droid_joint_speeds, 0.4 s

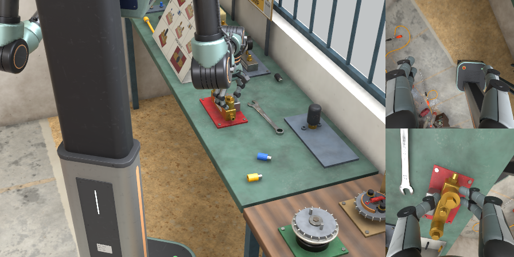R joints -16 8 101 8 -85 -143, 324 -277 73, -1 0 -100, -82 57 1, 34, tips 0 -26 145, 12 25 146, -12 25 146. L joints -25 5 129 0 -89 92, 332 269 195, 25 8 -97, -1 -100 -8, 126, tips 0 75 145, 12 -74 147, -12 -74 147. Torso joints 931. Base. Camera -1138 -524 1043, 78 20 -59, 24 -97 -1

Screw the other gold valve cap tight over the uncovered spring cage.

[-0.01, 0.01, 0.00, 0.01, 0.02, -0.50, 0.95, 0.000, 0.050, -0.021, 0.000, -0.038, -0.013, 0.000, -0.039, -0.012, 0.00, 0.00, 0.00, 0.00, 0.00, 0.00, 0.00, 0.000, 0.000, 0.000, 0.000, 0.000, 0.000, 0.000, 0.000, 0.000, 0.000, 0.000, 0.000, 0.000]
